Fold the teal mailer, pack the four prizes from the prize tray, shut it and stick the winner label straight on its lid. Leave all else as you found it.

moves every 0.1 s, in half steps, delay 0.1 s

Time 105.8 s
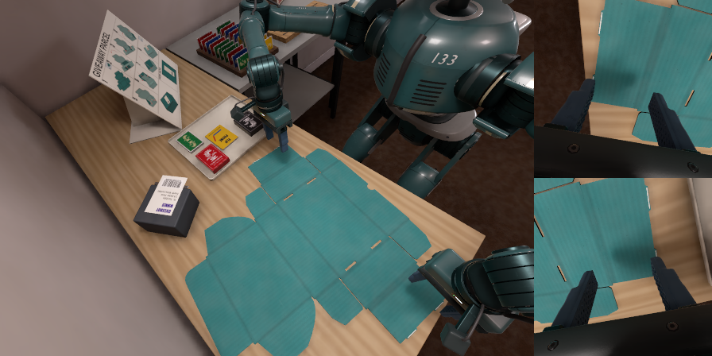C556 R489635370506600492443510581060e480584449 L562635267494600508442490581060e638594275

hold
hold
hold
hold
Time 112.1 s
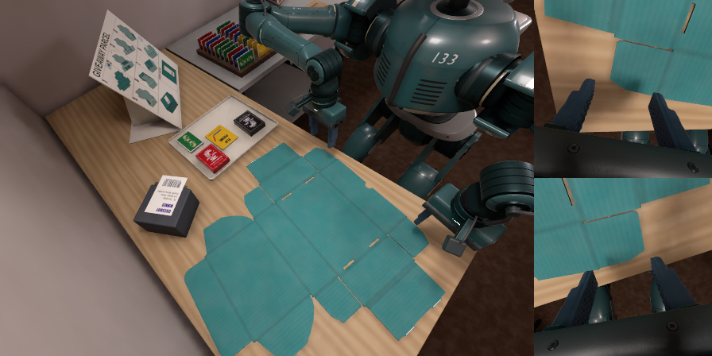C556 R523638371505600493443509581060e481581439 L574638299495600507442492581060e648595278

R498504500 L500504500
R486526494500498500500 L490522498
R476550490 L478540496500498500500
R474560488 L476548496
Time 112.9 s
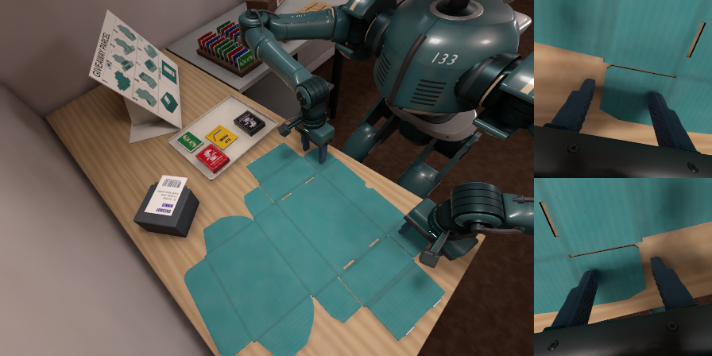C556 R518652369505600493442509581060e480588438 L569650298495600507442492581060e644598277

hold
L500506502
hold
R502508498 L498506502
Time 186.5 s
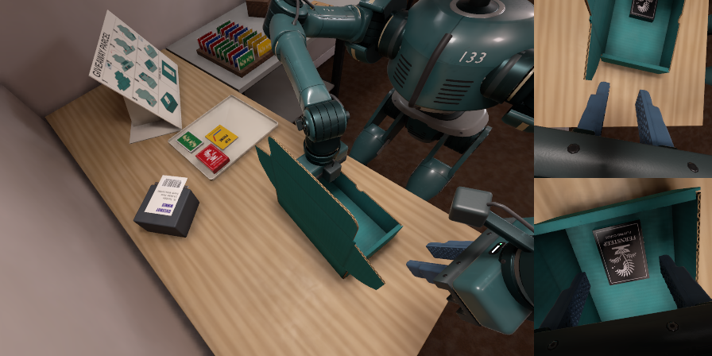C556 R514631330500600500581500559077e501568402 L543590274476591534582500557030e615577283

R444478604500494500500
R440488606500492500511
R434496604502492500500
R426500602502492500505
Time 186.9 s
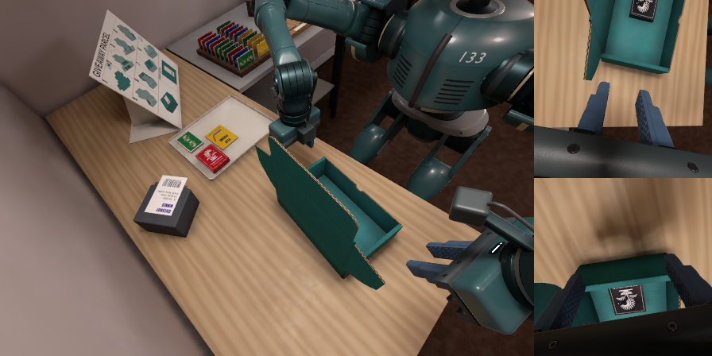C556 R501626352500600499578501563088e494565424 L543590274476591534582500557030e615577283

R418504596502492498500e488518594
R410510586502492498504e494520582
R404516576500492500500e494526566
R398522568500492500504e496528552
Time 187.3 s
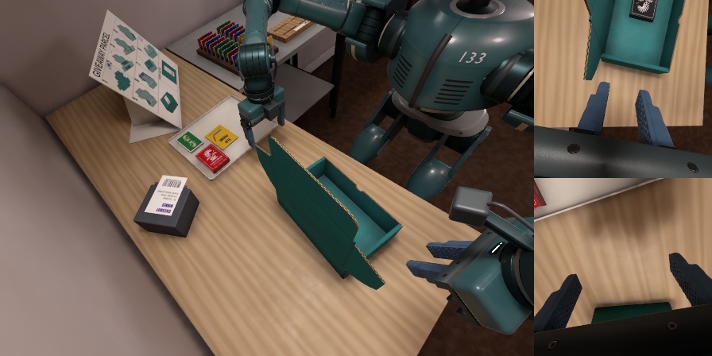C556 R482628372501600500574500568097e490569445 L543590274476591534582500557030e615577284

R394524562502492500500
R394526558502492502505
R394526554500492502500
R398524550500494502500
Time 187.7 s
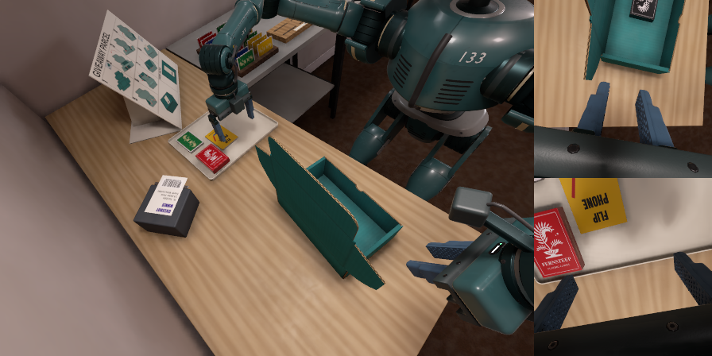C556 R458633386500600500569500572106e489576454 L543590274476591534582500557030e615577283

R436516532500496502500
hold
hold
hold
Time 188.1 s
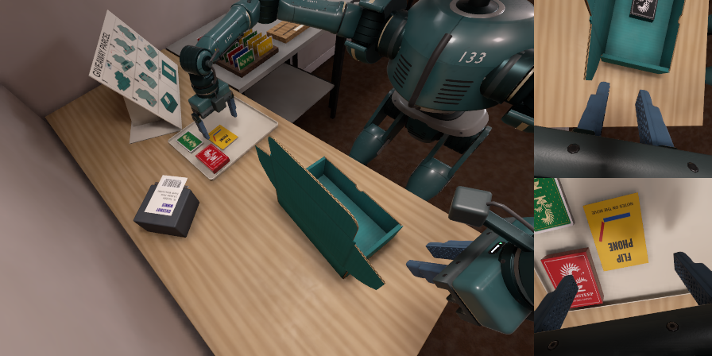C556 R447636391500600500567500574106e488579454 L543590274476591534582500557030e615577283

hold
hold
R486524512500500500490
R472550526500502500482
R470560530
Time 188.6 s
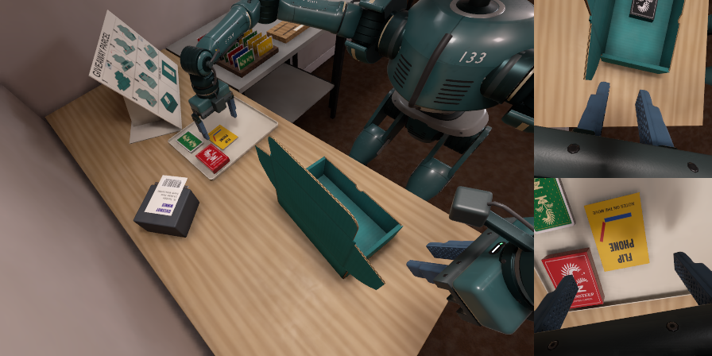C556 R446638392499600500567500574105e488580455 L543590274476591534582500557030e615577284

R476556524e498516504
R486546514
R494534506
R498518502
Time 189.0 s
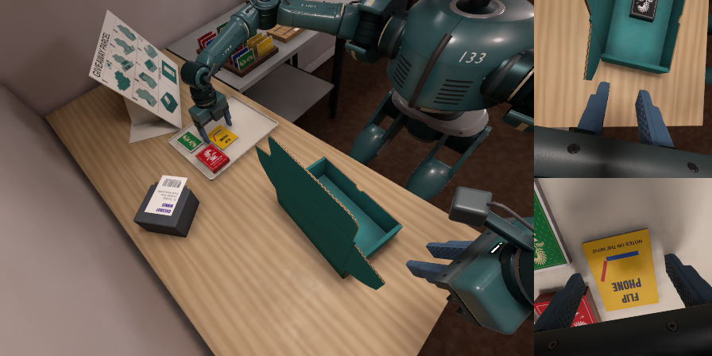C556 R441651397500600500568500573088e487585455 L543590274476591534582500557030e615577284

R500506500
hold
R500500498500500500474
hold
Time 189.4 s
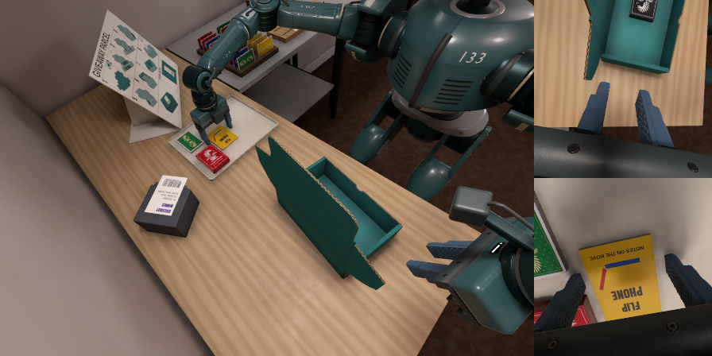C556 R441652398500600500568500573088e487585455 L543590274476591534582500557030e615577284

R500500500
hold
hold
hold
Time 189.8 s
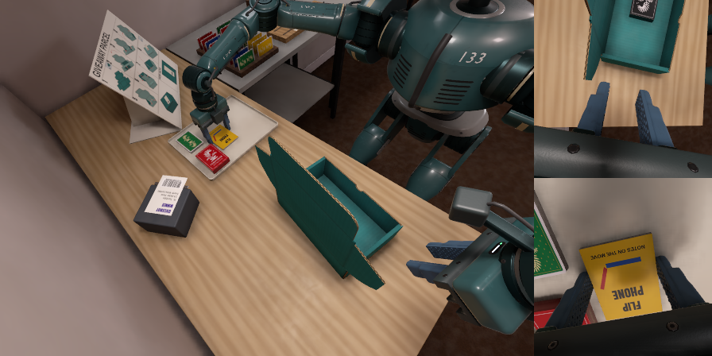C556 R441652398500600500568500573069e487585455 L543590274476591534582500557030e615577284

hold
R500500500500500500490
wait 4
R500472500
R504442498
R528434482500502500500
R554442464500504500500
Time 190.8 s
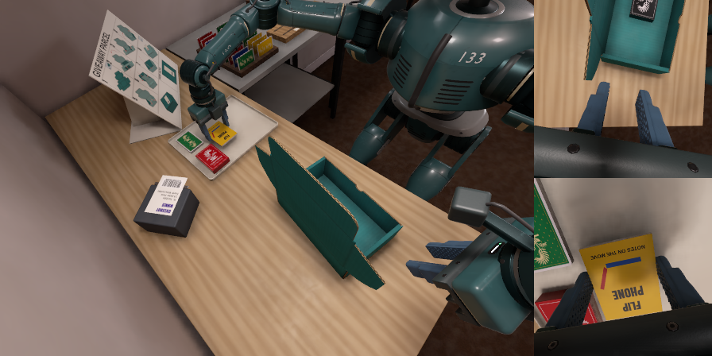C556 R441646397500600500568500573069e488583456 L543590274476591534582500557030e615577284

R574456446500506500500
R590470436500506498500e502472480
R596478432500506498500
R600478430500506498500
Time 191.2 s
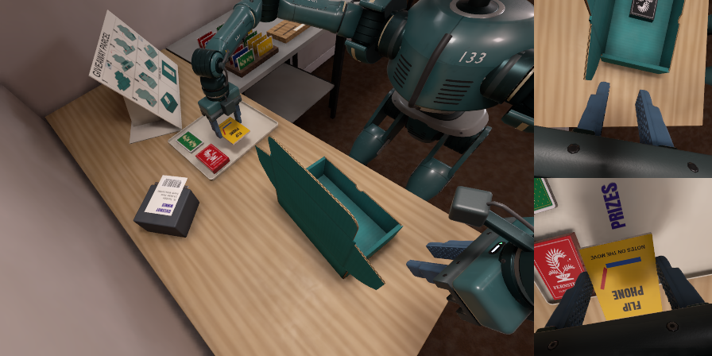C556 R459635385500600500571500570069e489576453 L543590274476591534582500557030e615577284

R596478432500506500500
R596478430500506500500
R596478428500506498500e506468440
R594480426500506498500e510468434
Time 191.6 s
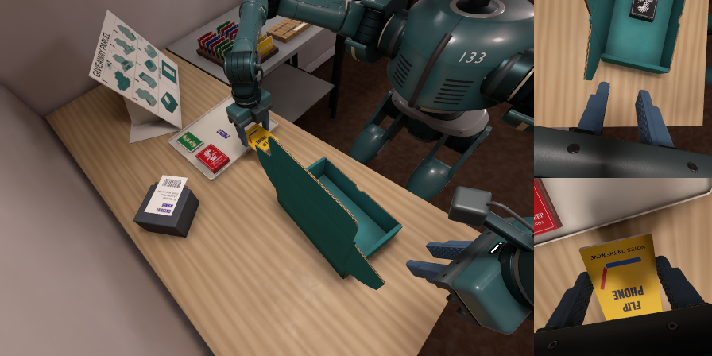C556 R479631371499600500574500567069e489572445 L543590274476591534582500557030e615577283

R592482424500506500500e514472426
R588486420500506500500e518476418
R578490412498508500500e524482410
R574498404498508498500e530490402
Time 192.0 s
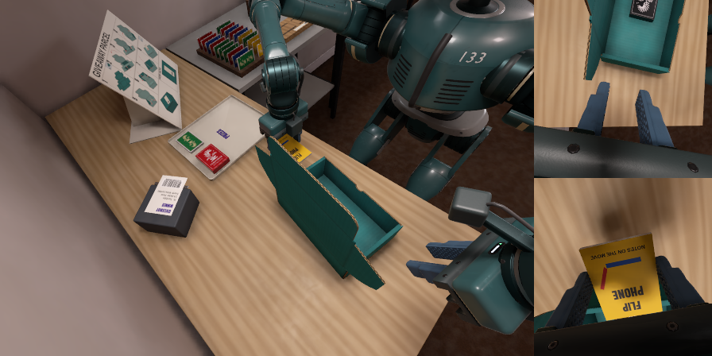C556 R499627355500600501577500563069e492565429 L543590274476591534582500557030e615577283

R558508396500508500500
R542512398498508500500
R524510436
R504502480
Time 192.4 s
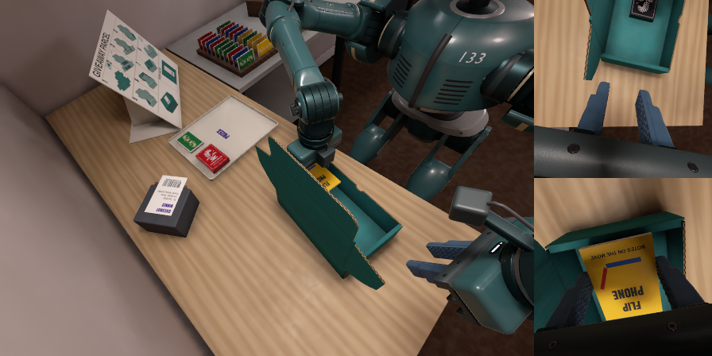C556 R513628332500600501581499558069e501565406 L543590274476591534582500557030e615577284

hold
hold
hold
hold
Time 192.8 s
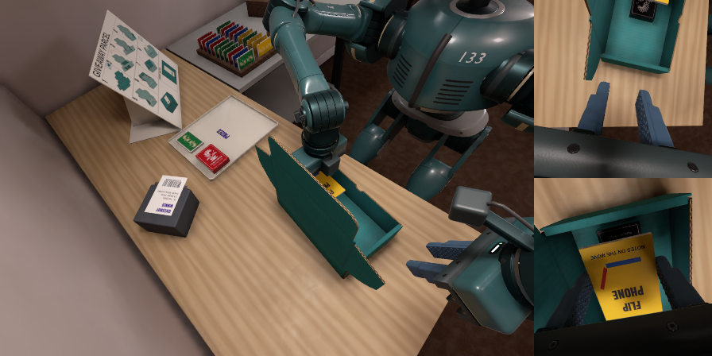C556 R514628330500600500582500558069e502566404 L543590274476591534582500557030e615577284

hold
R498500502
hold
R498500500
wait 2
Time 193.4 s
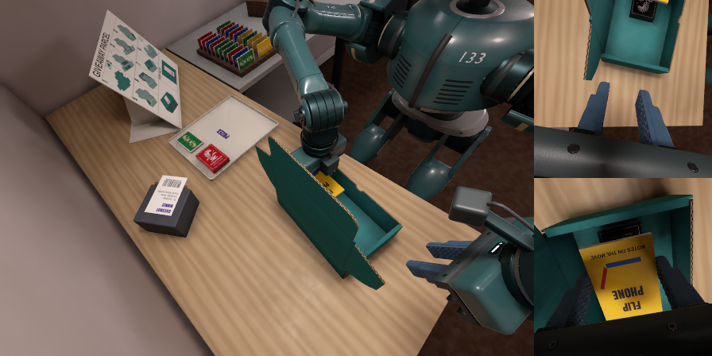C556 R513628330500600500582500558069e501566404 L543590274476591534582500557030e615577284

R500532500
R500564500
R500574500
R500566498
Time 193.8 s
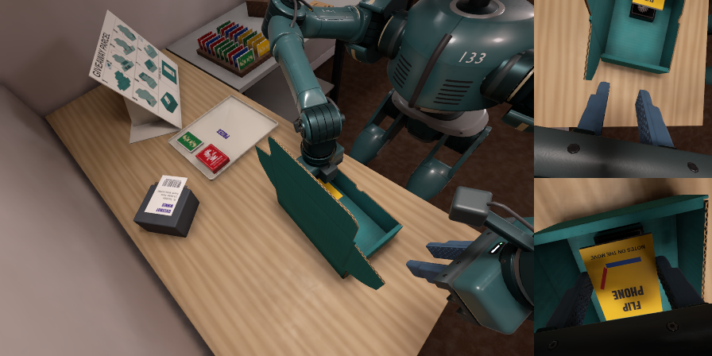C556 R513638330500600500582500558069e500569403 L543590274476591534582500557030e615577284

R502550498
R500532500500500500512
R500514500
R500504500
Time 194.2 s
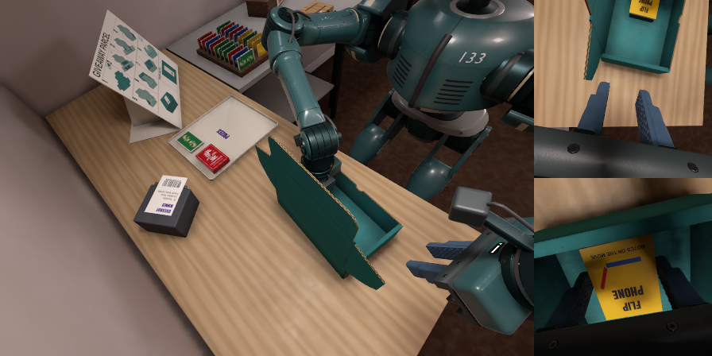C556 R513647330500600500581500558074e499575402 L543590274476591534582500557030e615577284

hold
hold
hold
R500460500e506474504
R500420504
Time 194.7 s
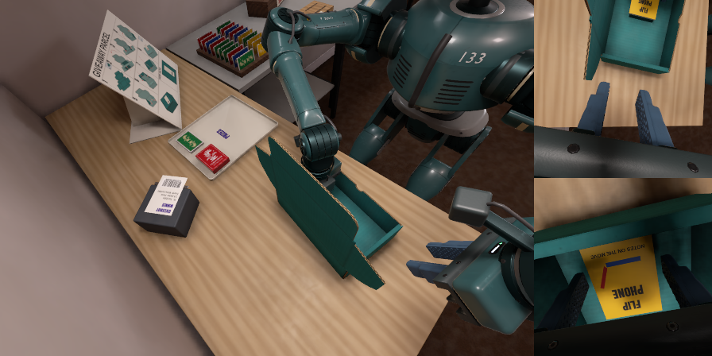C556 R513647330500600500581500558081e499575402 L543590274476591534582500557030e615577284

R494408518500498500500
R482420538500498500503
R466438570500498500500
R454458596502496500503
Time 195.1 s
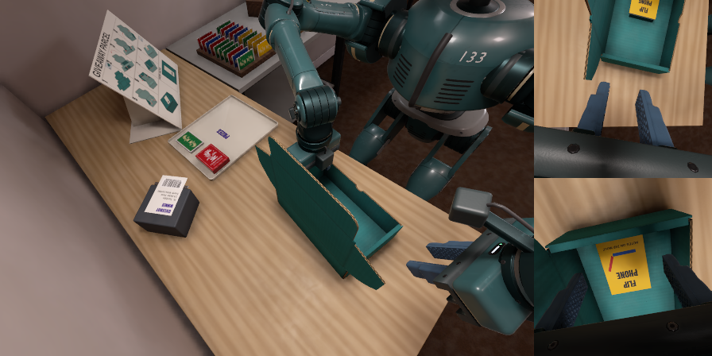C556 R510628336500600500581500559084e499566408 L543590274476591534582500557030e615577283

R442472604502494500500
R430480600500492500504e478502604
R412494582500492500500e484510586
R396506564502492500504e486522560
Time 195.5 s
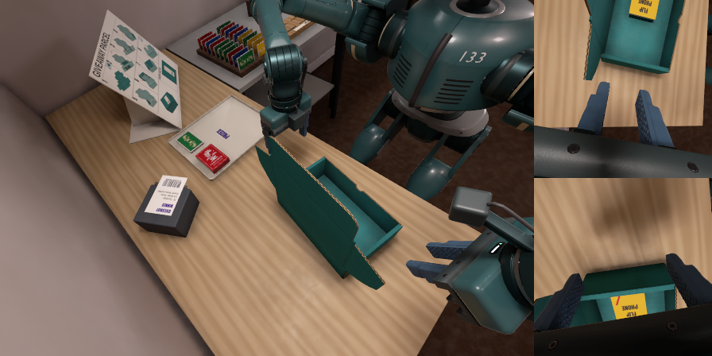C556 R496622358500600499578501563091e493564431 L543590274476591534582500557030e615577283

R386520541502492498500e488528530
R380530523502492500503
R378534509500492502500
R380538503500492500504
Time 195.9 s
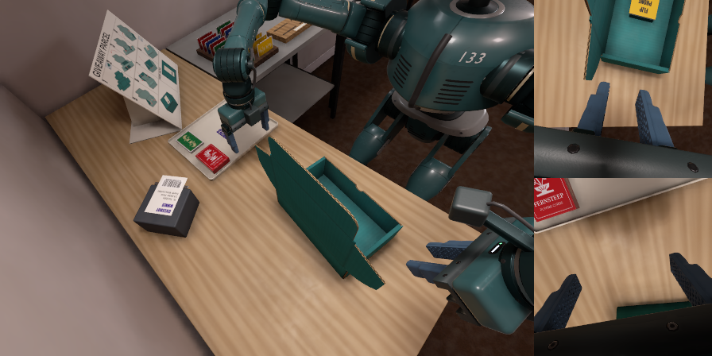C556 R470626366500600500574500567098e490570439 L543590274476591534582500557030e615577284

R378540501500492500500
R388538499500492502500
R432524500
R478508498500498502500
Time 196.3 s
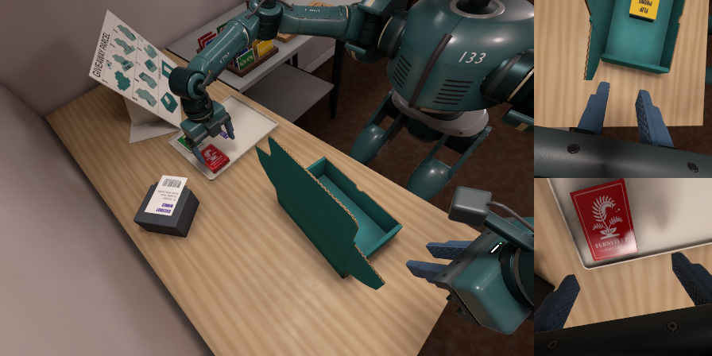C556 R446635366501600500570499571102e488578429 L543590274476591534582500557030e615577284

hold
hold
hold
hold
R500500498
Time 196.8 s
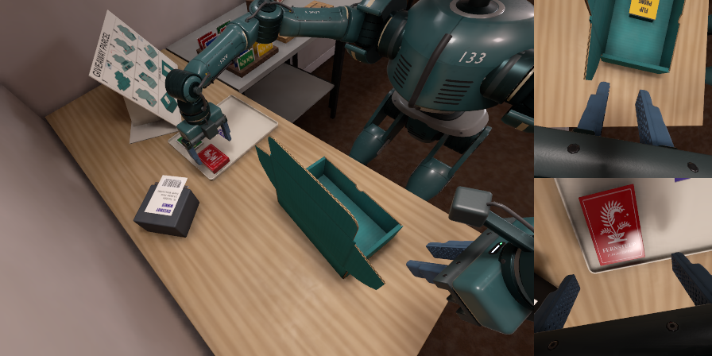C556 R445635366500600500569500572102e488579427 L543590274476591534582500557030e615577284

hold
R500500498
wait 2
R500522526500500500490
R498544552500502500482
R496550558
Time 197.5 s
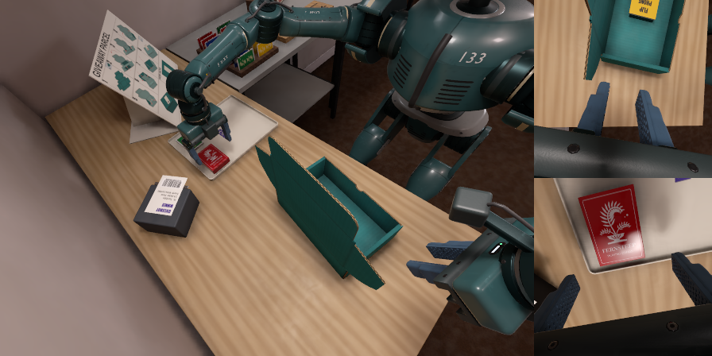C556 R445638370500600500570500572095e487580433 L543590274476591534582500557030e615577284

R498548548
R500538528
R500528510
R500516502
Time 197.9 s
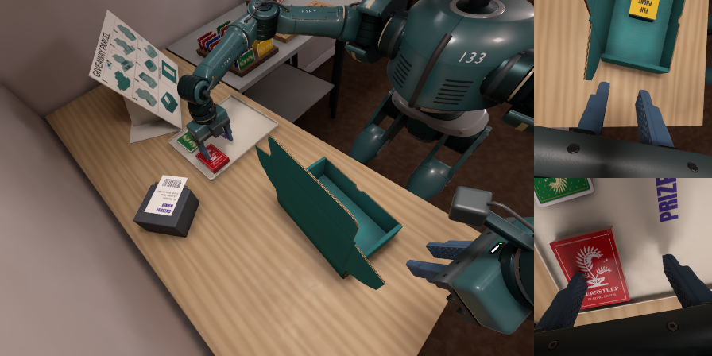C556 R444647378500600500570500571084e486584440 L543590274476591534582500557030e615577284

hold
hold
R504506506e502492504
R510504510e502492510
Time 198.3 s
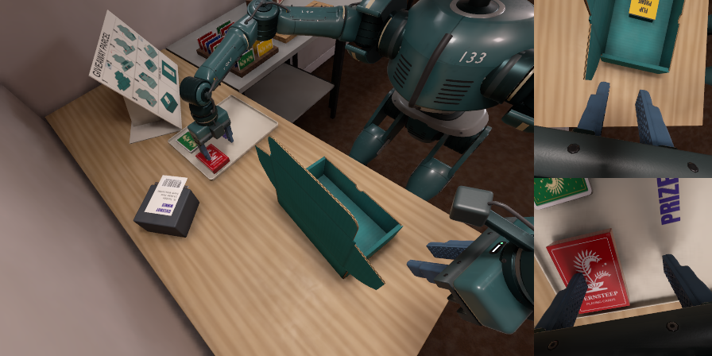C556 R444648378499600499570501571084e486583441 L543590274476591534582500557030e615577283

R512504514
R512504514
R510504510
R504502504502500498503
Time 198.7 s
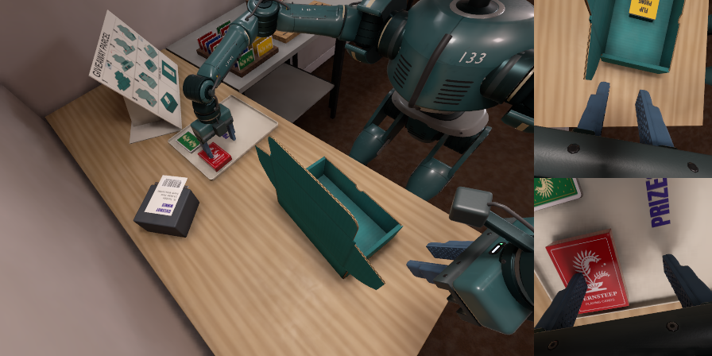C556 R446648380499600499570501571084e486583444 L543590274476591534582500557030e615577284

R500488496
R500470486502500500507
R500458468500500500500
R498458456500500500508
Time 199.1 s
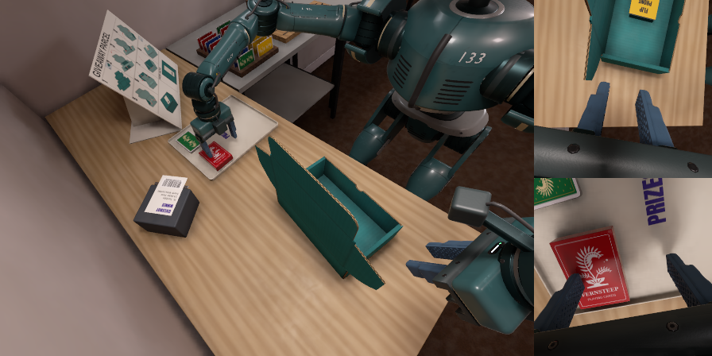C556 R447645380500600500570500571094e486581443 L543590274476591534582500557030e615577284

R498460450
R498462452
R500478472
R500494490
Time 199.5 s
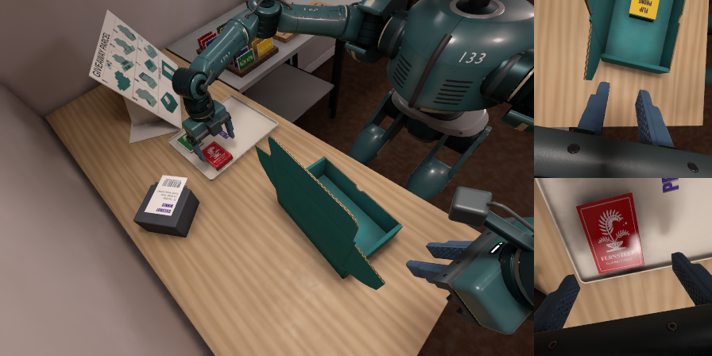C556 R446635369500600500570500571102e488578431 L543590274476591534582500557030e615577284

R498500500
hold
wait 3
R500500502
hold
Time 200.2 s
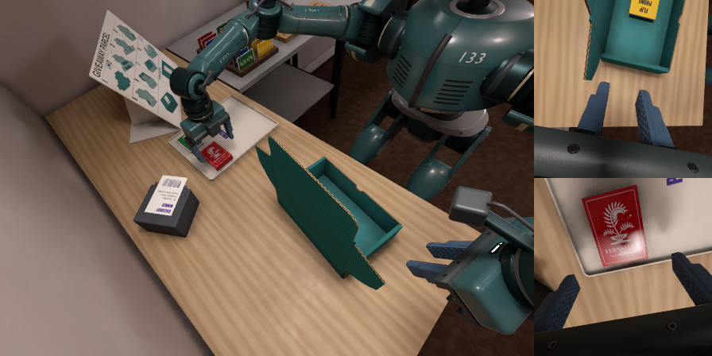C556 R446635368500600500570500571102e488578431 L543590274476591534582500557030e615577284

hold
hold
R482528518500502500486
R466554536500502500482
R470560532
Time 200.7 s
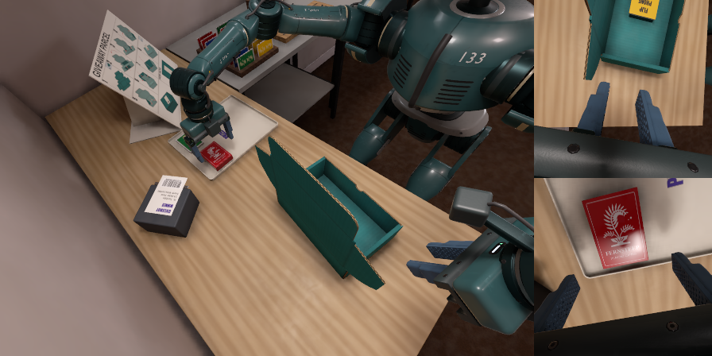C556 R445637370499600500570500571101e487579432 L543590274476591534582500557030e615577284

R484550518
R492542508
R498538502
R500522498
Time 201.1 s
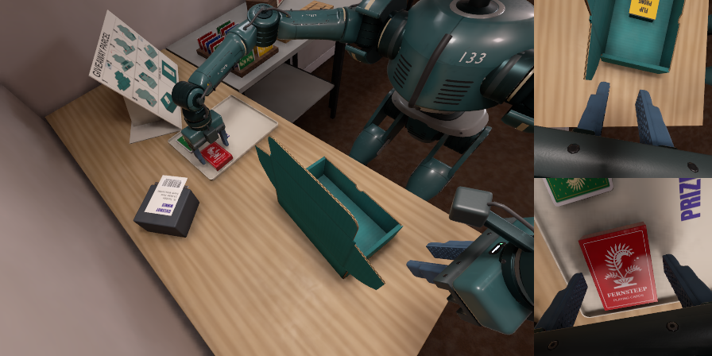C556 R440649375500600500571500571084e486585434 L543590274476591534582500557030e615577284

hold
hold
R500500500500500500474
hold
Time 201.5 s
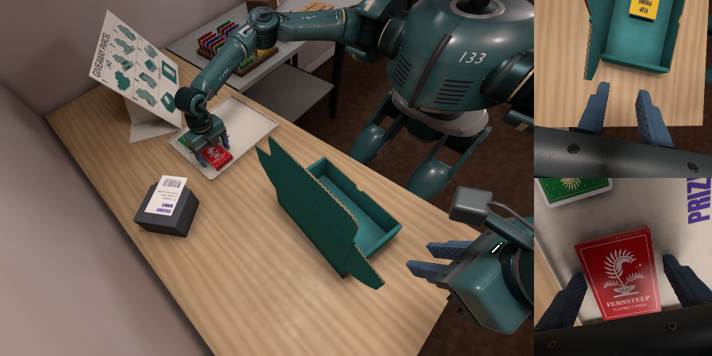C556 R440652375500600500571500571084e486586433 L543590274476591534582500557030e615577284

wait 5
R500500500500500500490
hold
hold
hold
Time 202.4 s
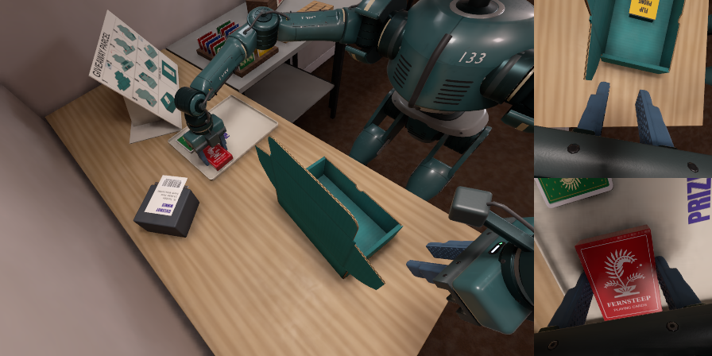C556 R440652375500600500571500571065e486586434 L543590274476591534582500557030e615577284

hold
R502466500
R508434498500498500500
R540424490500486500500e508456518
R578436482500472498500e508456528
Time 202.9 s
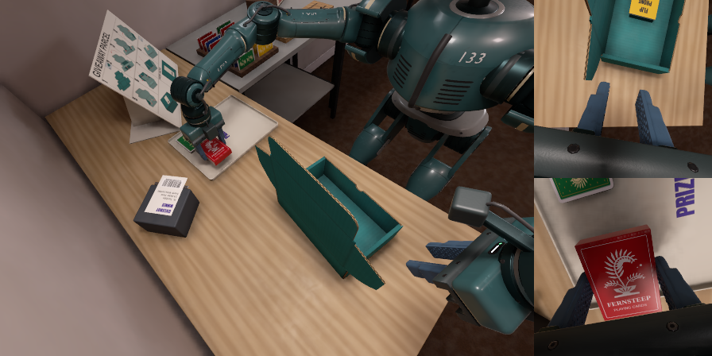C556 R442643374499600500569500572065e486583434 L543590274476591534582500557030e615577284

R604446476500462500500e508462530
R620456473500456500500
R626462469502454498500
R626464467502452498500
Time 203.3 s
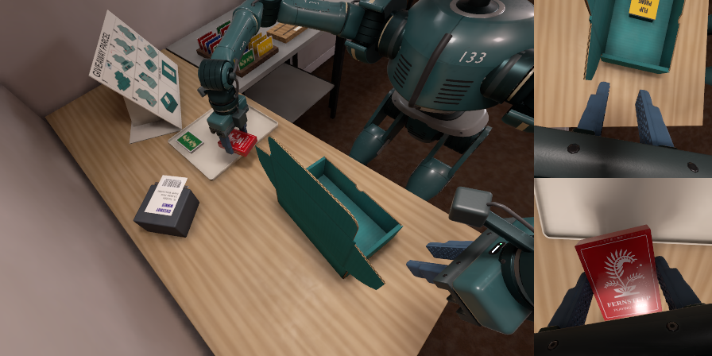C556 R466631369499600500545501589065e488575440 L543590274476591534582500557030e615577283

R626466459500448500500
R622470449500446498500e512470458
R614478433502444498500
R602486418500442500500
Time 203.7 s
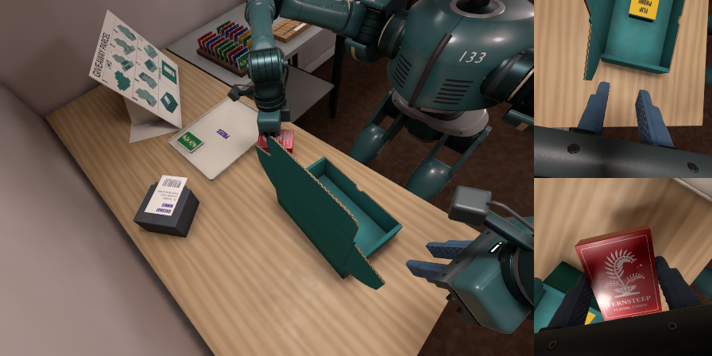C556 R493624359500600500507500600065e490569436 L543590274476591534582500557030e615577283

R584500400500438498500
R565512386500438498500
R551520378500440500500
R541522382498444500500e551522388
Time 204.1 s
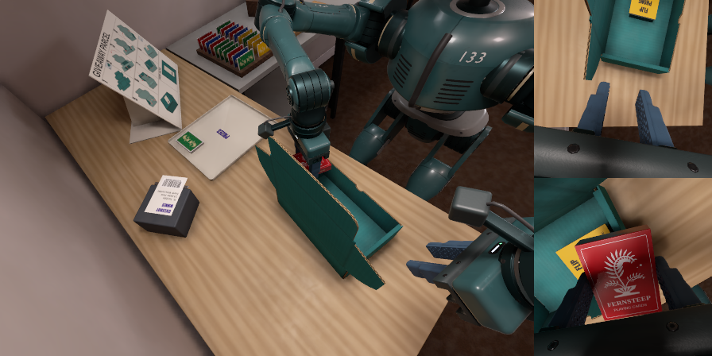C556 R512626332500600501455499589065e498570406 L543590274476591534582500557030e615577283

R522514428498466500500
R506506476
hold
hold
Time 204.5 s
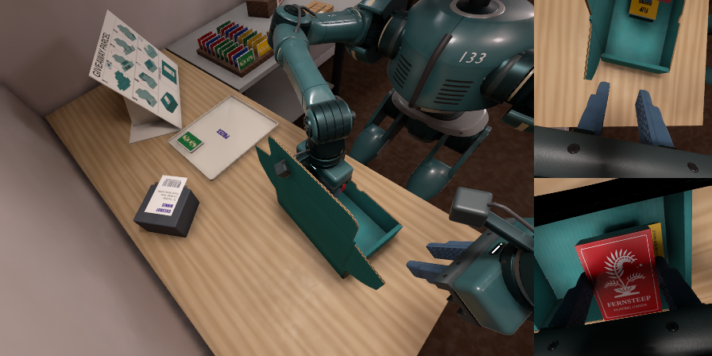C556 R515628323500600500442500581065e503572397 L543590274476591534582500557030e615577284

hold
hold
R500528500
R500558498
R498568498
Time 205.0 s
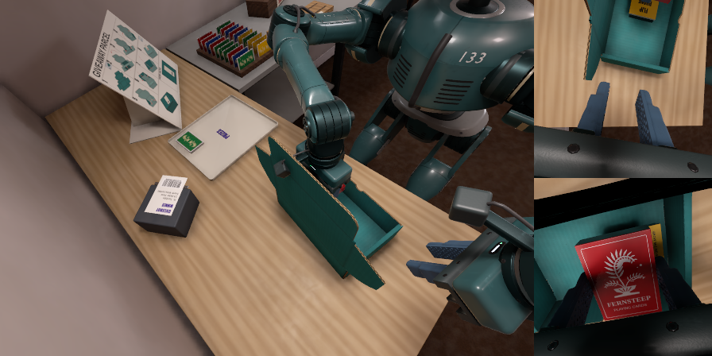C556 R515630323500600500442500581065e502573397 L543590274476591534582500557030e615577284

R498560500
R500544502
R500530500500500500512
R500514500
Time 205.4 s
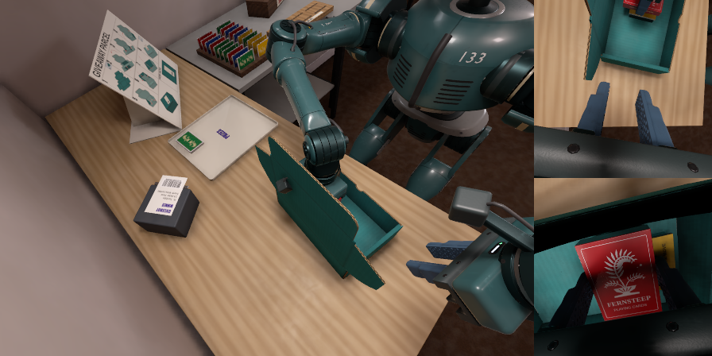C556 R515643323500600500442500581065e501579397 L543590274476591534582500557030e615577284

R500504500
hold
hold
hold
R500458500
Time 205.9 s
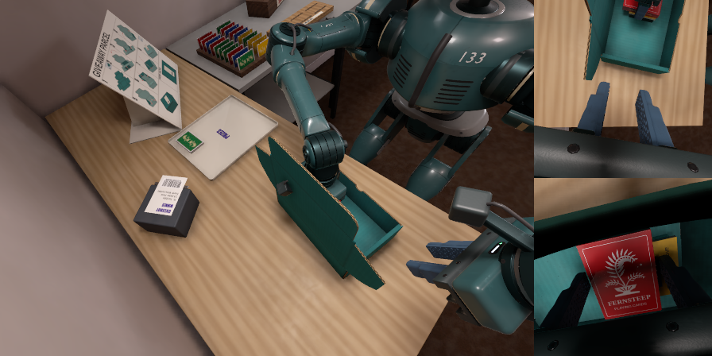C556 R515645323500600500442500582077e501580396 L543590274476591534582500557030e615577283

R500420506
R492420534500508502500
R480440568502518502503e478456562
R472464598504526502500e468462588
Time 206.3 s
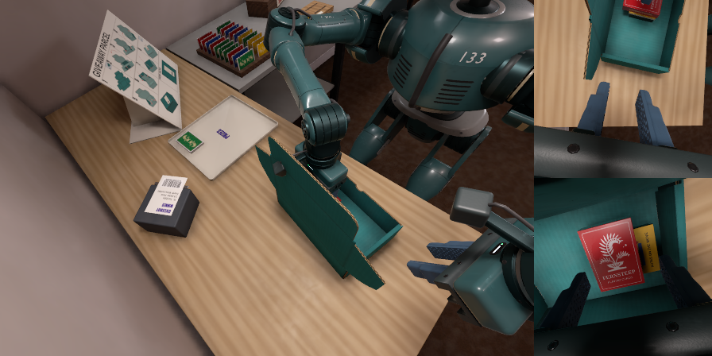C556 R512629331499600501448499585078e499571404 L543590274476591534582500557030e615577283

R465482614504530504503
R455492618504532506500
R443496616504536506500
R430500602504540506500
